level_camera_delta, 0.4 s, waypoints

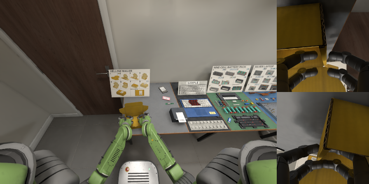R 44 773 389, -8 68 72, -94 19 -28, 4, tips 17 -12 131, 18 8 129, -18 5 130, -18 -5 130. L -111 764 365, -11 68 72, -99 -9 -6, 19, tips 18 17 130, 18 -18 131, -18 -17 130, -18 17 130. Base. Camera 814, 0 75 66, 100 0 0

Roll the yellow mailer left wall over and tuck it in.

R502508499499500500496t503523475i490478485m500469475r500527476 L502500503501510511500t500499500i500500499m500500500r500500500 B500500500
